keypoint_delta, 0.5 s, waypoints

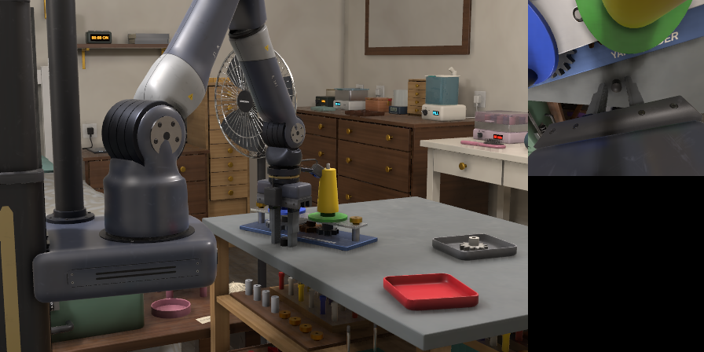R 40 375 1543, 0 100 0, 74 0 -67, 34. Base. Camera 389, 0 16 99, 100 1 0

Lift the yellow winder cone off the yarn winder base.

R500417500
